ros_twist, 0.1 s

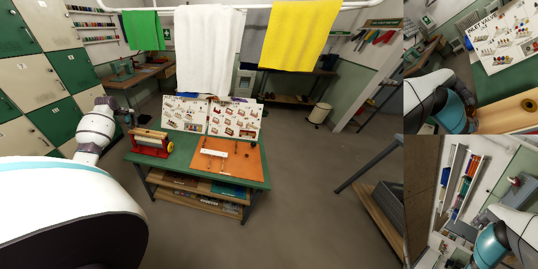R 396 -562 412, 91 39 15, 39 -92 3, 119, tips 21 -14 152, 30 130 154, 6 130 155. L 463 928 194, -1 -1 -100, -82 -57 1, 29, tips 22 -34 152, 30 -83 154, 6 -84 153. Base. Head 37 39. Camera 133 52 750, 62 47 -63, 61 -79 0

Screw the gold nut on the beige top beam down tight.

right_twist: {linear: {x: 0.000, y: 0.000, z: 0.000}, angular: {x: 0.00, y: 0.00, z: 0.00}}
right_gripper: {position: 0.119}
right_thumb: {thumb_x: 0.000, thumb_y: 0.000, thumb_z: 0.000}
right_index: {index_x: 0.000, index_y: 0.000, index_z: 0.000}
right_middle: {middle_x: 0.000, middle_y: 0.000, middle_z: 0.000}
left_twist: {linear: {x: 0.004, y: 0.009, z: -0.006}, angular: {x: 0.03, y: 0.01, z: 1.90}}
left_gripper: {position: 0.031}
left_thumb: {thumb_x: -0.001, thumb_y: 0.016, thumb_z: 0.010}
left_index: {index_x: 0.000, index_y: 0.000, index_z: 0.000}
left_middle: {middle_x: 0.000, middle_y: 0.000, middle_z: 0.000}
cmd_vel: {linear: {x: 0.000, y: 0.000}, angular: {z: 0.00}}
head: {pan: 0.00, tilt: 0.00}
